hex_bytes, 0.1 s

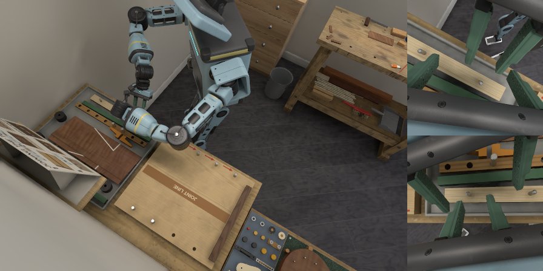R -256 1130 755, -20 83 -53, -94 0 35, 36. L -272 1138 738, 14 85 51, 97 -1 -25, 110. Base. Camera 1267, 8 88 47, 100 -9 0

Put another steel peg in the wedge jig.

800800800800800800ACB7B27CA7DE7D66CB825000800800800
